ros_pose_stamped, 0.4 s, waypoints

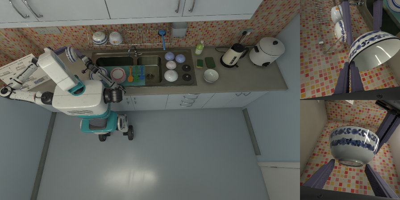R 560 173 278, 73 69 1, 0 -1 100, 87. L 563 250 352, 79 -54 -30, -23 19 -95, 5. Base. Camera -401 -489 1350, 39 0 -92, -4 -100 -2
right_pose: {position: {x: 0.5598, y: 0.1728, z: 0.2784}, orientation: {x: 0.281, y: 0.647, z: 0.651, w: 0.280}}
right_gripper: {position: 0.0870}
left_pose: {position: {x: 0.5629, y: 0.2499, z: 0.3525}, orientation: {x: -0.366, y: 0.717, z: -0.522, w: 0.282}}
left_gripper: {position: 0.0047}
base: {forward: 0.0000, left: 0.0000, turn_left: 0.000}

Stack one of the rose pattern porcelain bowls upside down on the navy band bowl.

right_pose: {position: {x: 0.5598, y: 0.1730, z: 0.2794}, orientation: {x: 0.280, y: 0.647, z: 0.652, w: 0.280}}
right_gripper: {position: 0.0470}
left_pose: {position: {x: 0.5625, y: 0.2498, z: 0.3532}, orientation: {x: -0.366, y: 0.716, z: -0.524, w: 0.282}}
left_gripper: {position: 0.0000}
